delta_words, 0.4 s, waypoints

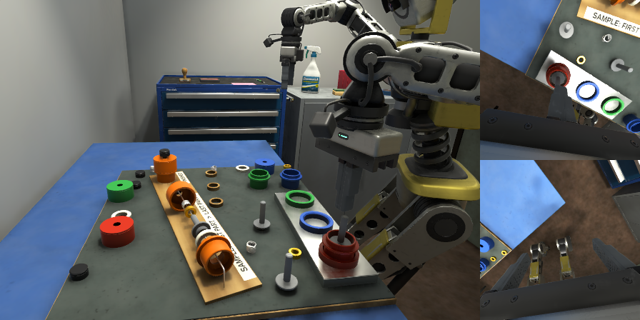R 169 125 1098, 0 100 0, 31 0 95, 110. L 166 221 417, 0 100 0, -46 0 89, 0. Base. Camera 1170, 1 35 94, 100 -3 0

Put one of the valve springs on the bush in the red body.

L left 31 down 8 away 8 cw 7 open 35 B500500500
